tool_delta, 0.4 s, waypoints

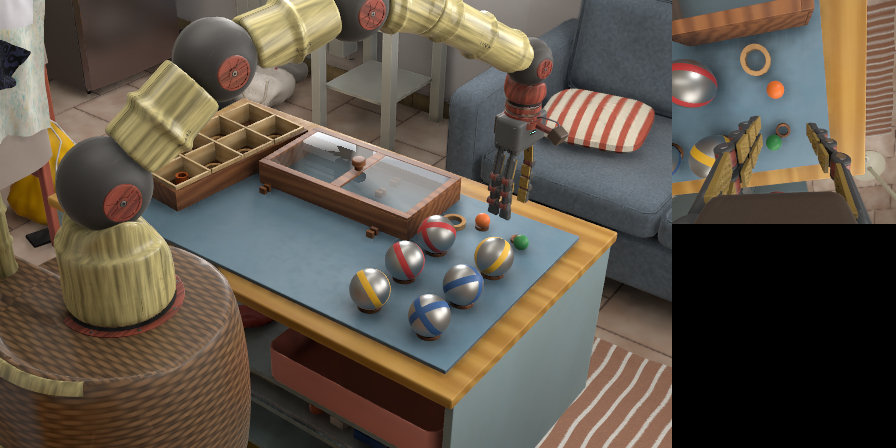R 325 955 1564, -1 100 -1, 69 1 72, 62. Base. Camera 1045, 0 54 84, 100 0 0

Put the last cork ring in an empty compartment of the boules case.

R501500500 B487547499
